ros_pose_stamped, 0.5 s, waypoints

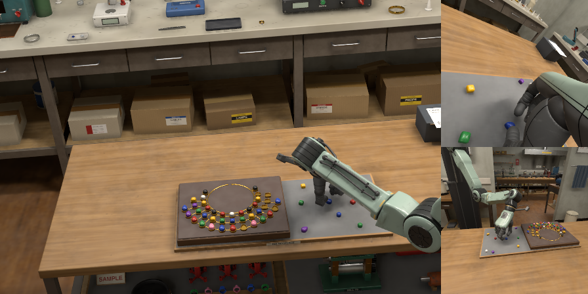R 654 124 26, 0 0 -100, 44 -90 0, 10, tips 22 35 129, 23 77 131, 8 52 89, -14 48 79. Camera -637 890 1216, 78 -28 -56, -38 -92 -7
pose: {position: {x: 0.6541, y: 0.1241, z: 0.0261}, orientation: {x: 0.974, y: 0.226, z: 0.000, w: 0.002}}
gripper: {position: 0.0101}
thumb: {thumb_x: 0.0219, thumb_y: 0.0355, thumb_z: 0.1290}
index: {index_x: 0.0233, index_y: 0.0771, index_z: 0.1307}
middle: {middle_x: 0.0082, middle_y: 0.0522, middle_z: 0.0894}
ring: {ring_x: -0.0136, ring_y: 0.0482, ring_z: 0.0792}

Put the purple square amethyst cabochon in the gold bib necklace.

pose: {position: {x: 0.6743, y: 0.0918, z: 0.0371}, orientation: {x: 0.983, y: 0.186, z: 0.000, w: -0.002}}
gripper: {position: 0.0081}
thumb: {thumb_x: 0.0219, thumb_y: 0.0367, thumb_z: 0.1278}
index: {index_x: 0.0234, index_y: 0.0757, index_z: 0.1296}
middle: {middle_x: 0.0082, middle_y: 0.0525, middle_z: 0.0892}
ring: {ring_x: -0.0136, ring_y: 0.0488, ring_z: 0.0790}
